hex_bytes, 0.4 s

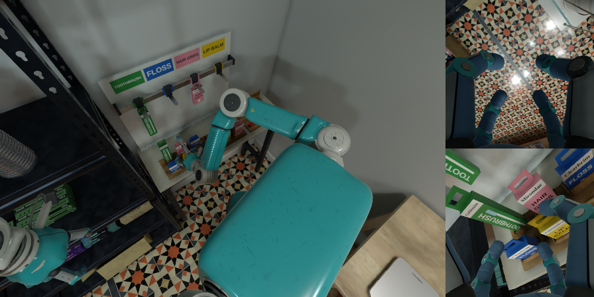R -161 829 468, -52 48 71, 28 88 -39, 124, tips 0 -98 105, 35 0 123, 0 39 123, -35 0 123. L -289 460 26, -1 100 0, 66 0 75, 48, tips 0 31 123, 30 0 124, 0 -30 124, -30 0 124. Base. Camera 976, 1 86 52, 100 -1 0

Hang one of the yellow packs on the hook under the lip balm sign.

8A9A468797D98107FA0548008008008008008008008008008008008007FC8007FF8008008009E9800800800800800800800800800800800800800800800
